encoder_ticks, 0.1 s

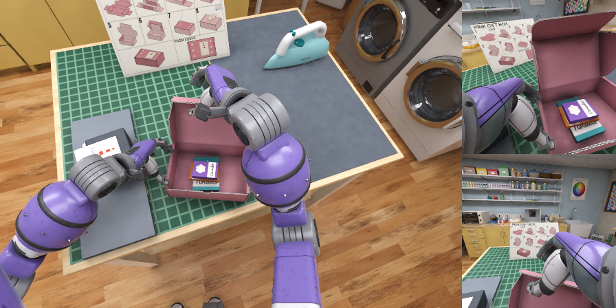R joints 64 22 -13 116 34 -88 50, 575 -112 287, 29 53 -79, 96 -17 24, 56, tips 15 11 124, 21 82 125, 4 82 125, -12 83 122. L joints 60 24 -45 109 34 -75 59, 506 -15 87, -7 -43 -90, -100 8 3, 82, tips 16 4 124, 24 -93 125, 6 -93 125, -10 -41 63. Torso joints 465. Base. Camera 222 -121 719, 43 -11 -90, -13 -99 6
2781,2297,1904,3367,2440,1049,2613,56,15,11,124,21,82,125,4,82,125,-12,83,122,2726,2325,1531,3293,2430,1196,2719,82,16,4,124,24,-93,125,6,-93,125,-10,-41,63,465,0,0,2048

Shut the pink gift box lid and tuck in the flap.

2831,2267,1922,3248,2498,1041,2613,56,15,11,124,21,82,125,4,83,125,-12,83,121,2717,2323,1524,3290,2414,1205,2722,66,16,-3,125,23,-92,125,6,-92,125,-10,-41,62,465,0,0,2048
